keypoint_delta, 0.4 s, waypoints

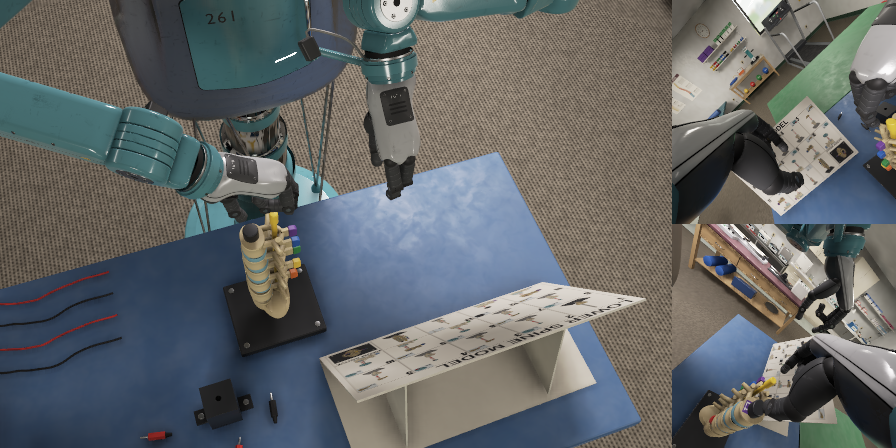R -82 807 466, 5 100 1, 99 -5 15, 30, tips 15 16 124, 15 78 126, 6 44 74. L 74 767 498, -2 100 -1, -32 0 95, 23, tips 15 -21 125, 15 -73 125, 6 -43 74. Base. Camera 1151, 1 87 48, 100 -1 0

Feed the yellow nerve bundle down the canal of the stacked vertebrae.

R441467480496500499504500501t500499500i500501500m500500500 L499500500502500496500500504t501500500i500500500m500500500
